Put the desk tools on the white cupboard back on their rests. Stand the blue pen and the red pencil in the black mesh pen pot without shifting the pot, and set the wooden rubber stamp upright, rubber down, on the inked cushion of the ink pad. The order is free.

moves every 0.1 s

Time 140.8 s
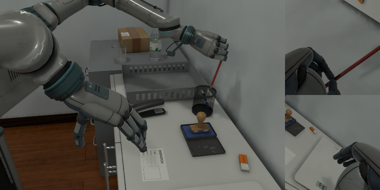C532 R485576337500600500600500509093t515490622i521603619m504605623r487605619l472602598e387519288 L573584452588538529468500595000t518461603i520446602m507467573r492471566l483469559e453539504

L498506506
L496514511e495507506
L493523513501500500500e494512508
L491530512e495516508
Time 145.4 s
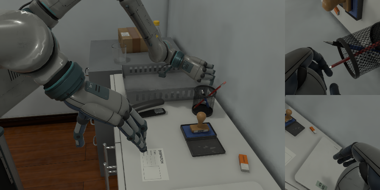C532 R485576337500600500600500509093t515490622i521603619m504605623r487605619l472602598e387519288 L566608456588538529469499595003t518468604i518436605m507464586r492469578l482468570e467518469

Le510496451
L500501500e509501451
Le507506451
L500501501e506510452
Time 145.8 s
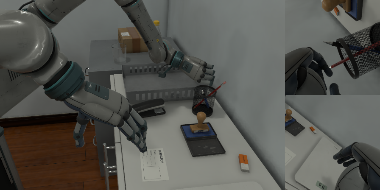C532 R485576337500600500600500509093t515490622i521603619m504605623r487605619l472602598e387519288 L566609456588538529469499595003t518468604i518436605m507464586r492469578l482468570e471518448

L499497500e502508461
L496491498e496499477
L490485498
L482479498
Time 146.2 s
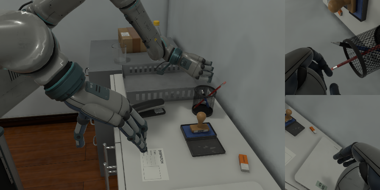C532 R485576337500600500600500509093t515490622i521603619m504605623r487605619l472602598e387519288 L563604456588538529469499595003t518468604i518436605m507464586r492469578l482468570e469518437

L473476497
L465476497
L460479499
L457481500
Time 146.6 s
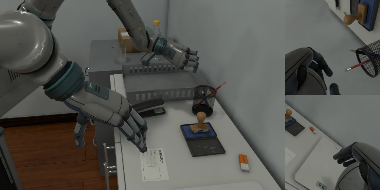C532 R485576337500600500600500509093t515490622i521603619m504605623r487605619l472602598e387519288 L548594455588537530469498595003t518468604i518436605m507464586r492469578l482468570e459506433

L459483500
L464486500
L474491500
L487496500
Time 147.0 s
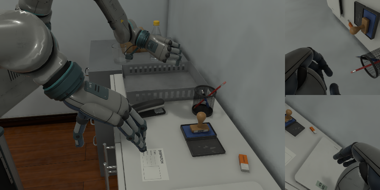C532 R485576337500600500600500509093t515490622i521603619m504605623r487605619l472602598e387519288 L534588455588537530469498595003t518468604i518436605m507464586r492469578l482468570e448499431

hold
hold
hold
hold
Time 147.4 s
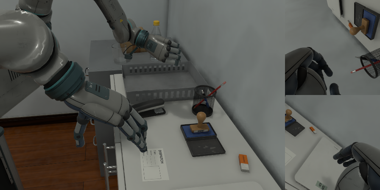C532 R485576337500600500600500509093t515490622i521603619m504605623r487605619l472602598e387519288 L534588455588538529469498595003t518468604i518436605m507464586r492469578l482468570e447498431

hold
hold
hold
hold
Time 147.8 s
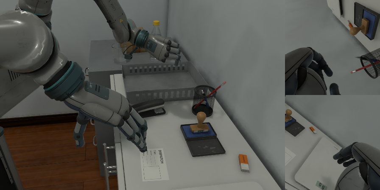C532 R485576337500600500600500509093t515490622i521603619m504605623r487605619l472602598e387519288 L534588455588538529469498595003t518468604i518436605m507464586r492469578l482468570e447498431

hold
hold
hold
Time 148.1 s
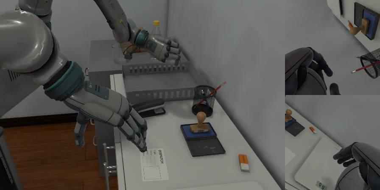C532 R485576337500600500600500509093t515490622i521603619m504605623r487605619l472602598e387519288 L534588455588538529469498595003t518468604i518436605m507464586r492469578l482468570e447498431

hold
hold
hold
hold
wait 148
done
